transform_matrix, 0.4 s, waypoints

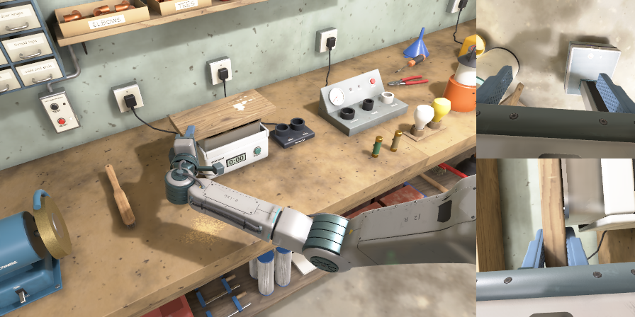R 743 -593 158, 27 -96 0, 0 0 -100, 24. L 450 378 308, 0 0 -100, 0 -100 0, 110. Camera 359 88 703, 26 -72 -64, -95 -29 -6
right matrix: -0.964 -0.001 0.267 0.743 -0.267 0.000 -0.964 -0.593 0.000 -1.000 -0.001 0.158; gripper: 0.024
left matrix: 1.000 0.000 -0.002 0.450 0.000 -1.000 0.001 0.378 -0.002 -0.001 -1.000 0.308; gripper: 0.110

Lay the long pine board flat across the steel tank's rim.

right matrix: -0.964 -0.002 0.265 0.743 -0.265 -0.001 -0.964 -0.592 0.002 -1.000 0.000 0.156; gripper: 0.046
left matrix: 1.000 0.000 -0.001 0.451 0.000 -1.000 0.001 0.379 -0.001 -0.001 -1.000 0.307
